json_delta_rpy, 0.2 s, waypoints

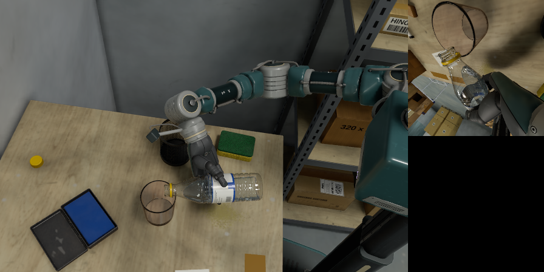R 401 187 1233, -83 55 7, -1 11 -99, 58, tips 16 13 124, 21 84 126, 4 87 126, -13 87 121, -27 81 109. Camera 349 609 2059, 14 -55 -82, -94 -35 7

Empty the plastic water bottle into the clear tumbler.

{"arm": {"position": {"x": 0.9, "y": 0.8, "z": 2.7}, "rotation": {"roll": -0.6, "pitch": 1.5, "yaw": 0.0}, "grip": 0.45, "thumb": {"thumb_x": 0.2, "thumb_y": 16.1, "thumb_z": -2.1}, "index": {"index_x": -0.2, "index_y": -10.1, "index_z": -0.3}, "middle": {"middle_x": 0.1, "middle_y": -7.9, "middle_z": -0.6}, "ring": {"ring_x": 0.1, "ring_y": -2.1, "ring_z": 0.0}, "little": {"little_x": -0.3, "little_y": 0.2, "little_z": 0.0}}}
